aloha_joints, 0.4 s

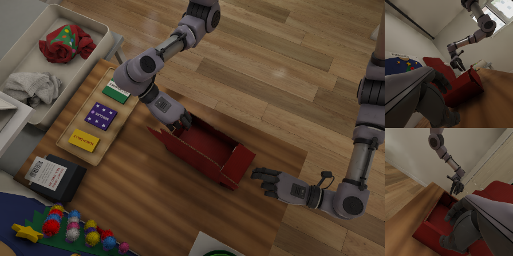R joints 9 -9 104 42 -103 -72, 430 -71 97, 1 22 -98, 5 97 22, 32, tips 15 23 124, 22 69 126, 5 70 125, -11 40 66, -27 38 60. L joints 12 27 69 108 -86 -97, 449 239 62, 15 -68 -72, -15 70 -70, 51, tips 15 -14 124, 23 -80 125, 5 -80 125, -11 -40 66, -27 -37 59. Torso joints 630. Base. Camera 657 148 890, -27 -21 -94, -53 85 -3
[0.201, 0.464, 1.200, 1.884, -1.505, -1.695, 0.53, 0.015, -0.014, 0.124, 0.023, -0.080, 0.125, 0.005, -0.080, 0.125, -0.011, -0.040, 0.066, -0.027, -0.037, 0.059, 0.150, -0.152, 1.808, 0.739, -1.803, -1.262, 0.33, 0.015, 0.023, 0.124, 0.022, 0.069, 0.126, 0.005, 0.070, 0.125, -0.011, 0.040, 0.066, -0.027, 0.038, 0.060, 0.630, 0.000, 0.000, 0.000]

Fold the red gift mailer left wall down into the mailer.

[0.199, 0.464, 1.204, 1.878, -1.501, -1.692, 0.54, 0.015, -0.014, 0.124, 0.024, -0.079, 0.125, 0.005, -0.079, 0.126, -0.011, -0.040, 0.066, -0.027, -0.038, 0.058, 0.137, -0.133, 1.707, 0.749, -1.713, -1.335, 0.33, 0.015, 0.023, 0.124, 0.023, 0.069, 0.126, 0.005, 0.069, 0.125, -0.011, 0.040, 0.067, -0.027, 0.037, 0.060, 0.630, 0.000, 0.000, 0.000]
